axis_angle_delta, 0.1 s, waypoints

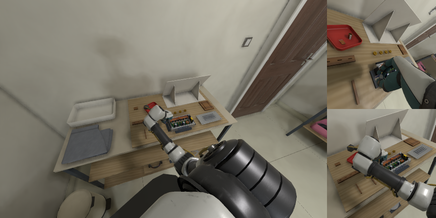R 446 -384 109, 0 1 -100, 30 -95 -1, 9, tips 15 36 124, 24 60 125, 6 60 124, -10 43 56, -22 42 51. Base. Head -39 45. Camera 54 -54 760, 55 -44 -71, -63 -78 0

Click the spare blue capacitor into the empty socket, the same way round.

position: -3.3 -5.9 0.0; rotation: -0.01 -0.01 1.00 44.0; gripper: 0.0; thumb: 0.3 1.9 -0.7; index: -0.2 -1.2 -0.4; middle: 0.0 -0.7 -0.3; ring: 0.0 0.0 0.0; little: 0.1 -0.1 0.1
base: 0.0 0.0 0.0
head: 0.3 -0.1
